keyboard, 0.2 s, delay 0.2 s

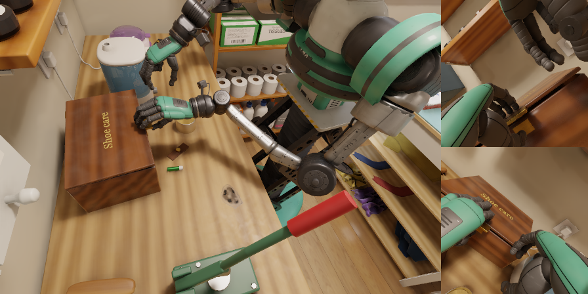R -144 430 587, -7 100 -6, -90 -9 -43, 48, tips 15 16 124, 23 78 125, 7 78 125, -10 40 66, -21 39 60. L -168 477 459, -70 68 -20, 66 73 19, 38, tips 15 -21 124, 21 -73 126, 4 -75 126, -13 -73 122, -27 -75 109. Base. Camera 614, 7 78 63, 100 -10 0

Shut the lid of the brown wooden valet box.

L> f4 s1 x5
